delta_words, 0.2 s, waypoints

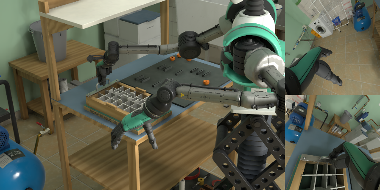R -213 928 1895, -2 100 -2, -45 0 89, 0, tips 15 43 124, 24 50 125, 6 52 124, -10 43 56, -22 42 51. L -43 764 1135, 0 100 0, 98 0 -22, 96, tips 15 12 123, 21 -106 124, 4 -106 125, -13 -107 122, -28 -104 102. Base. Camera 1833, -1 47 88, 100 3 0

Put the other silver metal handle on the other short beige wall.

R down 2 tipaway 0t503509497i498494497m500496498r500500500l501499501 L down 1 tipaway 0 B500500501
